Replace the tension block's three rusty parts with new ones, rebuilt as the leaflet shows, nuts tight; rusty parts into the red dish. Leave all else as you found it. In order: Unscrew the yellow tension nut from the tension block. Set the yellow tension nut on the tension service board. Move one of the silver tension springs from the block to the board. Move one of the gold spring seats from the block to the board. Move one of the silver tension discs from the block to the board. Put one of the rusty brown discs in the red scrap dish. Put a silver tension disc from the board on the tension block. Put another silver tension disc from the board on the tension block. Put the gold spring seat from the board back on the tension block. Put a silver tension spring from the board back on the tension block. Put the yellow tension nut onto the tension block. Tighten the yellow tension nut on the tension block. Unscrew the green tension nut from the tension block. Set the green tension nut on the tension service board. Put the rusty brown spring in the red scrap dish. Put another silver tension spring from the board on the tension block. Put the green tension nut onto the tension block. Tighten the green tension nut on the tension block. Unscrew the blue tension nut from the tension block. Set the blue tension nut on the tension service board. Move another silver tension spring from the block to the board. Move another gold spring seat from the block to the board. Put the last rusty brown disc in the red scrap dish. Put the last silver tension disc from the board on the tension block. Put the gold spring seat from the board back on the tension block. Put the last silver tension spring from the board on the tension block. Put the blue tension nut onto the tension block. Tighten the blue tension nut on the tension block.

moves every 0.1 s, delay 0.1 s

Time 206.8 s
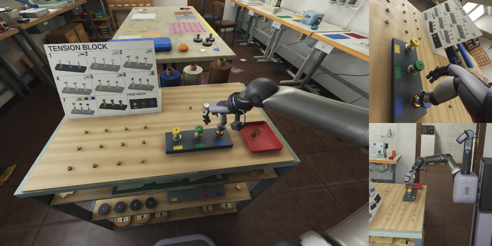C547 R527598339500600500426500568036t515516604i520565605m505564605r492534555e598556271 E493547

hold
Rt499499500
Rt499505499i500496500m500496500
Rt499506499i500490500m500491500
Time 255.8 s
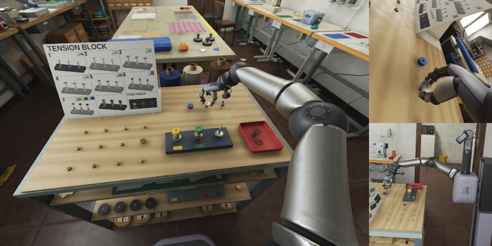C547 R525608383498600501416498554026t513519604i520557605m505558605r492535548e569556302 E493547

R507471443500491500500t501512497m500495498r500501499
R506473437500491500500i499493498r500501499
R506476434499491500500
R506479434499491500500
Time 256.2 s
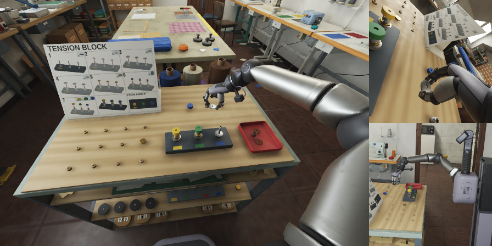C547 R528599363498600501411498546025t513519604i520557605m505558605r492536547e584550288 E493547

R506483439499490500500
R505488445499490500500
R504495455499490500500
R503501464499491499500
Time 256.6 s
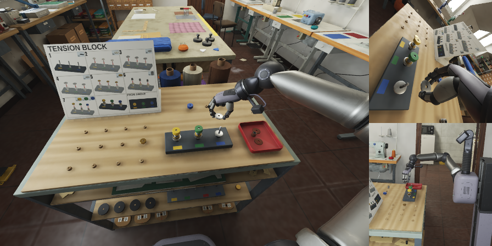C547 R530594344498600501407498536025t513519604i520556605m505558605r492536547e594552276 E493547

R502505477499493499500
R501507488500495500500
R500506496500497500500
hold
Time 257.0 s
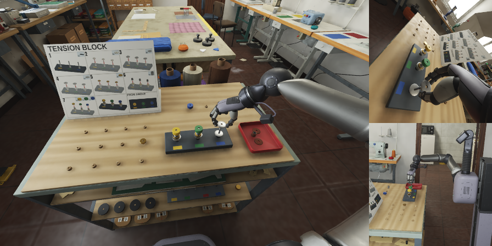C547 R531596338498600501404498529025t513519604i520556605m505558605r492536547e597555273 E493547

hold
hold
R499499499
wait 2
R498500499
R498501499
R498502499
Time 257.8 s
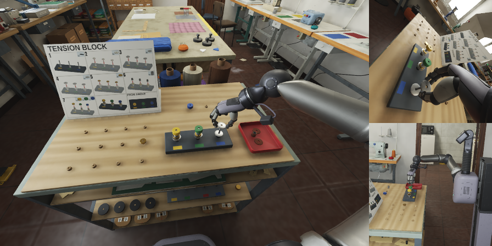C547 R531597338498600501404498529025t513519604i520556605m505558605r492536547e597555273 E493547

R499503500
R499503500
R499503500t500512497i500494499
hold
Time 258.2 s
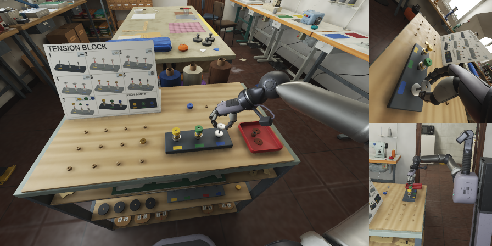C547 R531598338498600501404498529025t513519604i520556605m505558605r492536547e597555273 E493547

hold
hold
R499502499
R499506499
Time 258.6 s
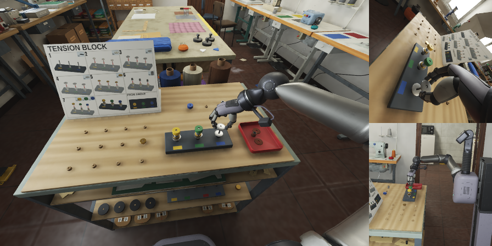C547 R531598338498600501404498529025t512520604i521557606m505558605r492536547e597555273 E493547

R499510499
R499513499
R500514500
R500514500
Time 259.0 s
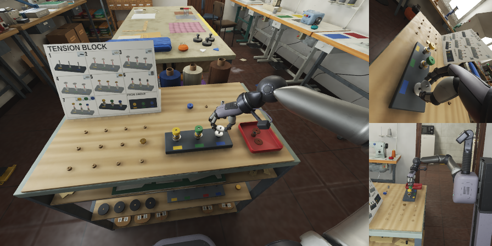C547 R531602338498600501404498529025t512520604i521556606m505558605r492536547e597556274 E493547

R499512500
R499510499t501509498i499495499m500496499
R499506499t500503500i500498500m500499500
Rt500499500i500501500m500501500
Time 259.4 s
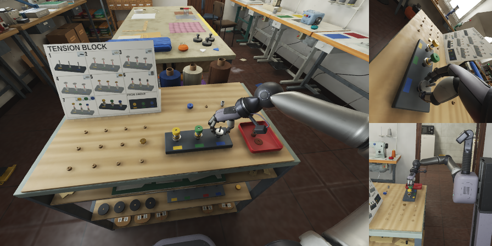C547 R531606338498600501404498529026t512519604i521557606m505558605r492536547e597557274 E493547

Rt500498500i500502500m500502500
Rt500497500i500504500m500503500
R499500500t500496500i500504500m500504500
Rt501495500i500507500m500505500r500499504
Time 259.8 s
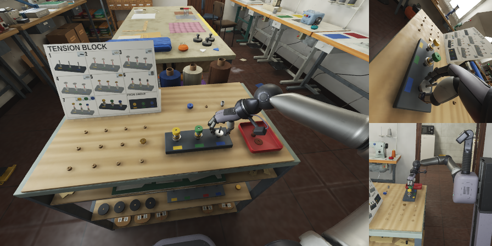C547 R531606338498600501404498529031t511517604i521560606m505561605r492536547e597557274 E493547

Rt501497500m500504500r500498505
Ri499504500r500498506
Rr500499504
Rr500500503
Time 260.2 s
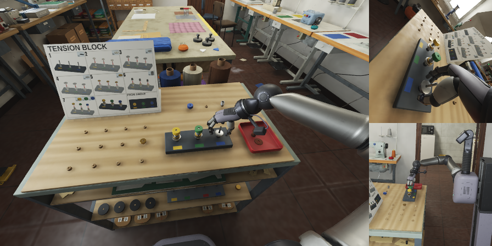C547 R531607338498600501404498529040t512513604i520566606m505565605r492534552e597557274 E493547

Rr500500502
hold
Rr500500501
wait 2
R499494500e501503500
R499487499t500504500i500496500m500496500
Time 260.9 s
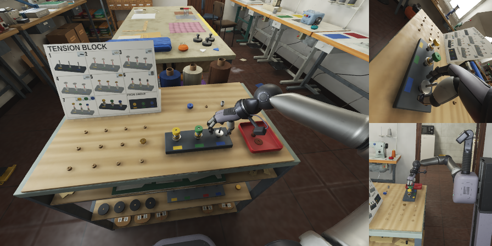C547 R531606338498600501404498529040t512513604i520566606m505565605r492534555e597557274 E493547

R499477499i500497500m500498500
R499469500500499500500t500503500i500496500m500497500
R495466500t500503499i500497499m500498499
R488469499t501507499i500495499m500496499r500500498
